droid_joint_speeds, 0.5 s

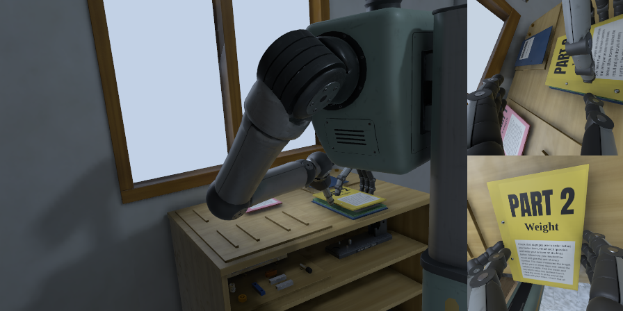R joints 93 88 -118 119 -58 -4 -135, 360 -399 52, 6 20 -98, -29 -93 -21, 116, tips 0 -67 145, 23 66 147, 0 66 146, -23 66 146. L joints 43 2 -90 95 2 -51 87, 438 -301 88, 52 -66 -54, -72 1 -69, 126, tips 0 75 145, 23 -74 147, 0 -74 147, -23 -74 147. Torso joints 747. Base. Camera -289 700 495, 74 -64 -22, -67 -74 -10

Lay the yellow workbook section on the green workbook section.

[-0.02, 0.00, -0.01, 0.01, 0.05, -0.04, -0.02, 0.20, 0.000, 0.000, 0.000, 0.000, 0.000, 0.000, 0.000, 0.000, 0.000, 0.000, 0.000, 0.000, 0.01, 0.00, -0.06, -0.02, 0.11, 0.02, -0.04, 0.00, 0.000, 0.001, -0.003, 0.000, 0.000, 0.000, 0.000, 0.000, 0.000, 0.000, 0.000, 0.000, 0.000, 0.000, 0.000, 0.000]
